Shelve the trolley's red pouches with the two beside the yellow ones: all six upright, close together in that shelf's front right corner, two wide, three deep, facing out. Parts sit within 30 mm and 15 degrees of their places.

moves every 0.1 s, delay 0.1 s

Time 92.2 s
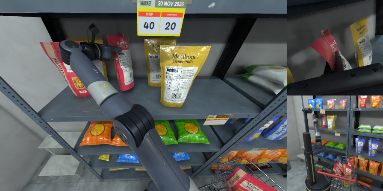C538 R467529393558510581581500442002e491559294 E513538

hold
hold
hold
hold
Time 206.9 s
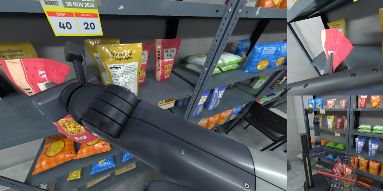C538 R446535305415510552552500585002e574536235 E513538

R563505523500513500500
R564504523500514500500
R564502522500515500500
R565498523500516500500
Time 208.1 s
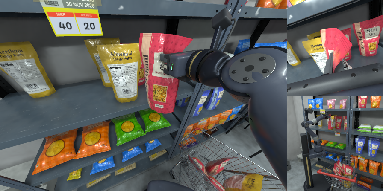C538 R522524339458511590591500542002e545541207 E513538

R520507553501496501500
R505508554500490501500
R496505548501487500500
R494501540501487500500
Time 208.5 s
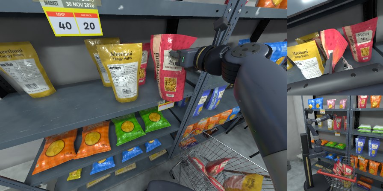C538 R529526358453511587588500548002e543534224 E513538

R493499533501488501500
R494498526501489501500
R495498521500491501500
R497497513500494500500
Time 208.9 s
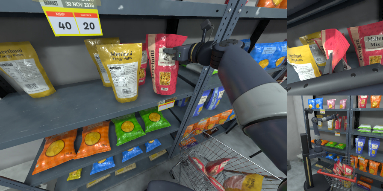C538 R526527374436511576577500564002e547531249 E513538

R498497508501496500500
hold
R500499500
hold
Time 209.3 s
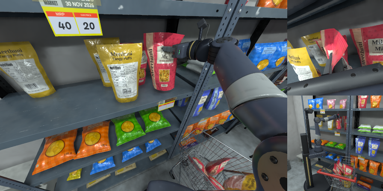C538 R525527378432511573573500568002e548531252 E513538

hold
R501498499
hold
hold
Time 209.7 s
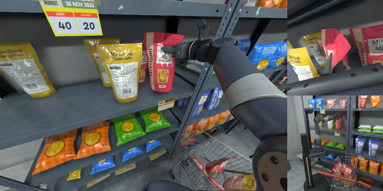C538 R524527378432511573573500568002e548531252 E513538

hold
hold
hold
hold
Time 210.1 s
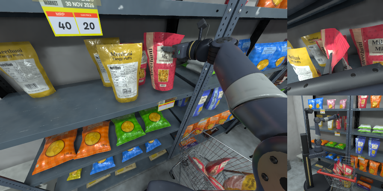C538 R524527378432511573573500568002e548531252 E513538

hold
hold
hold
hold
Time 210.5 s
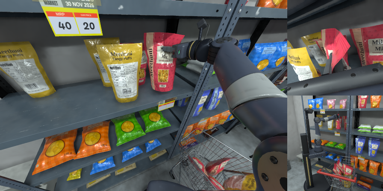C538 R524527378432511573573500568002e548531252 E513538

hold
hold
hold
hold
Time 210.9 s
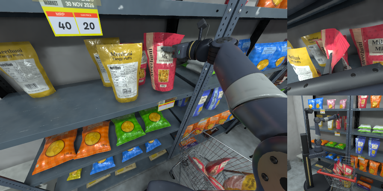C538 R524527378432511573573500568002e548531252 E513538

hold
hold
hold
hold
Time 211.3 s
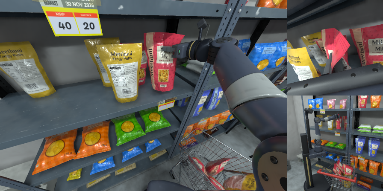C538 R524527378432511573573500568002e548531252 E513538

hold
hold
hold
hold
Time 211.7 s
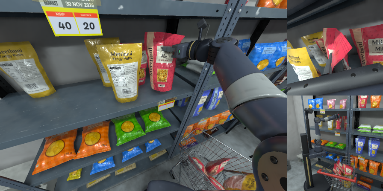C538 R524527378432511573573500568002e548531252 E513538

hold
hold
hold
hold
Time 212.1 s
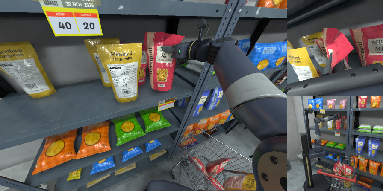C538 R524527378432511573573500568002e548531252 E513538

hold
hold
hold
hold
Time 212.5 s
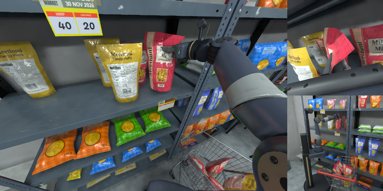C538 R524527378432511573573500568002e548531252 E513538

hold
hold
hold
hold
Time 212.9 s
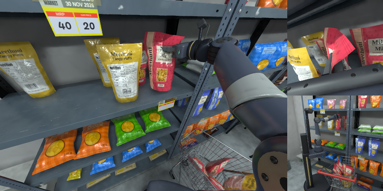C538 R524527378432511573573500568002e548531252 E513538

hold
hold
hold
hold
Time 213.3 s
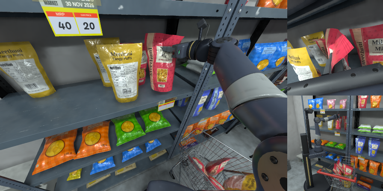C538 R524527378432511573573500568002e548531252 E513538

hold
hold
hold
hold
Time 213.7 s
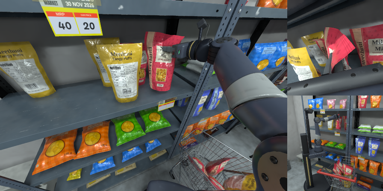C538 R524527378432511573573500568002e548531252 E513538

hold
hold
hold
hold
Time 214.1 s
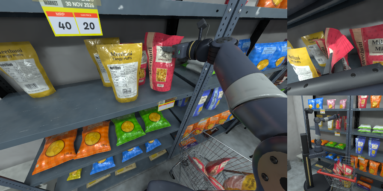C538 R524527378432511573573500568002e548531252 E513538

hold
hold
hold
hold
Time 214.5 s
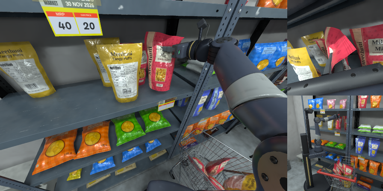C538 R524527378432511573573500568002e548531252 E513538

hold
hold
hold
hold
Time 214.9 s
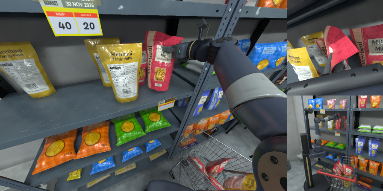C538 R524527378432511573573500568003e548531252 E513538

hold
hold
hold
hold
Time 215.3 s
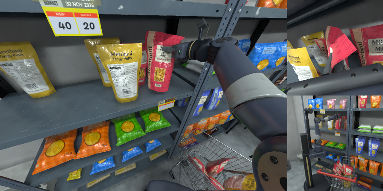C538 R524527378432511573573500568003e548531252 E513538

hold
hold
hold
hold
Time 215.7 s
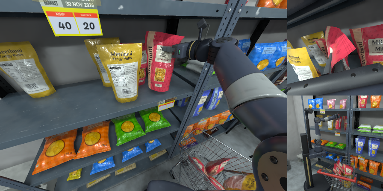C538 R524527378432511573573500568003e548531252 E513538

hold
hold
hold
hold
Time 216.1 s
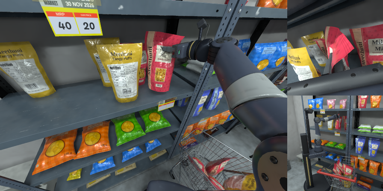C538 R524527378432511573573500568003e548531252 E513538

hold
hold
hold
hold
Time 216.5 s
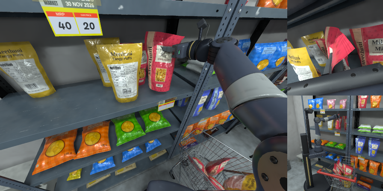C538 R524527378432511573573500568002e548531252 E513538

hold
hold
hold
hold
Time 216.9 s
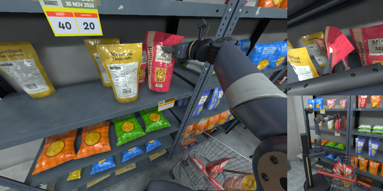C538 R524527378432511573573500568003e548531252 E513538

hold
hold
hold
hold
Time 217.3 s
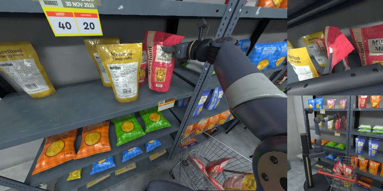C538 R524527378432511573573500568002e548531252 E513538

hold
hold
hold
hold
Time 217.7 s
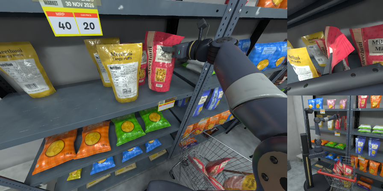C538 R524527378432511573573500568003e548531252 E513538

hold
hold
hold
hold
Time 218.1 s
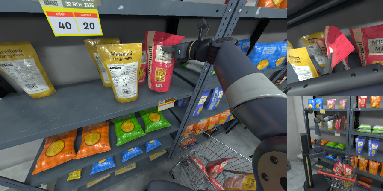C538 R524527378432511573573500568003e548531252 E513538

hold
hold
hold
hold
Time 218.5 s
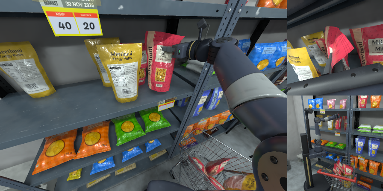C538 R524527378432511573573500568002e548531252 E513538

hold
hold
hold
hold
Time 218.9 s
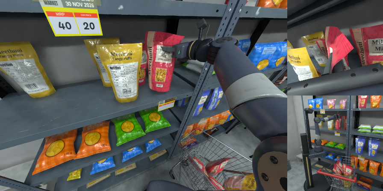C538 R524527378432511573573500568002e548531252 E513538

hold
hold
hold
hold
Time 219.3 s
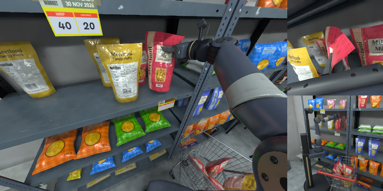C538 R524527378432511573573500568002e548531252 E513538

hold
hold
hold
hold
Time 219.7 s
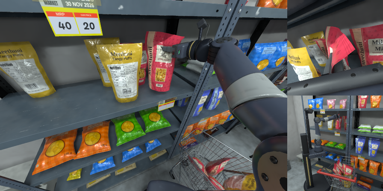C538 R524527378432511573573500568002e548531252 E513538

hold
hold
hold
hold
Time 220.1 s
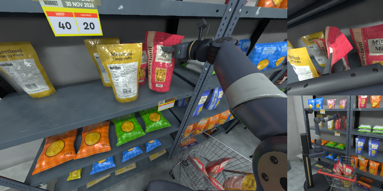C538 R524527378432511573573500568002e548531252 E513538

hold
hold
hold
hold
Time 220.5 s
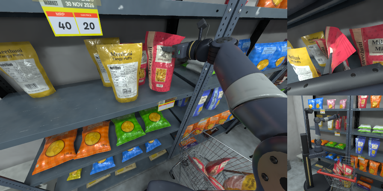C538 R524527378432511573573500568002e548531252 E513538

hold
hold
hold
hold
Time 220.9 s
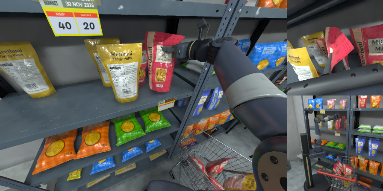C538 R524527378432511573573500568002e548531252 E513538

hold
hold
hold
hold
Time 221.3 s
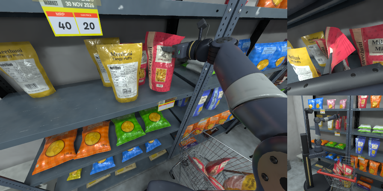C538 R524527378432511573573500568002e548531252 E513538

hold
hold
hold
hold
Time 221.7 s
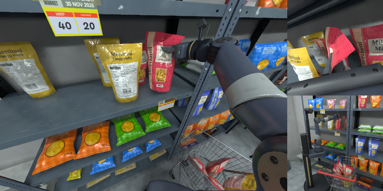C538 R524527378432511573573500568002e548531252 E513538

hold
hold
hold
hold
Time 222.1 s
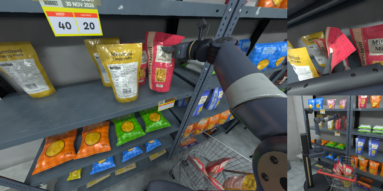C538 R524527378432511573573500568002e548531252 E513538

hold
hold
hold
hold
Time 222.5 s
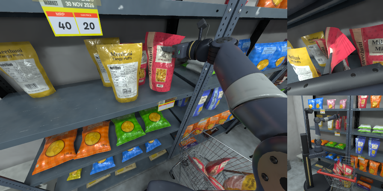C538 R524527378432511573573500568002e548531252 E513538

hold
hold
hold
hold
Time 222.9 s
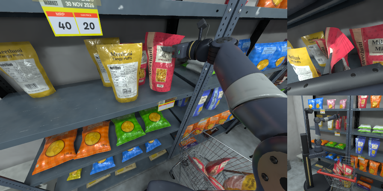C538 R524527378432511573573500568002e548531252 E513538

hold
hold
hold
hold
